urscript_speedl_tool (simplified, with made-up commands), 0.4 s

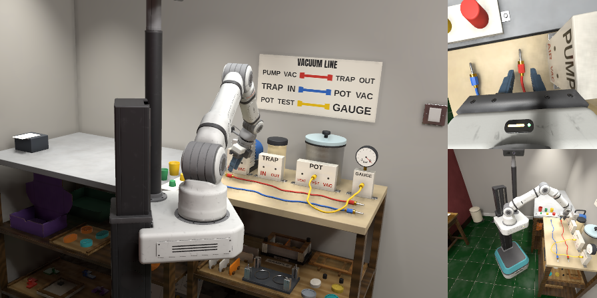R 66 587 1949, -33 93 19, 52 1 86, 34. Base. Camera 636, 1 25 97, 100 -4 0

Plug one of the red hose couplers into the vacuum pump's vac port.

speedl(in_tool([-0.003, -0.003, 0.074, 0.01, 0.00, -0.02]), a=5)
rq_move(175)
set_base([0.000, 0.000, 0.000])
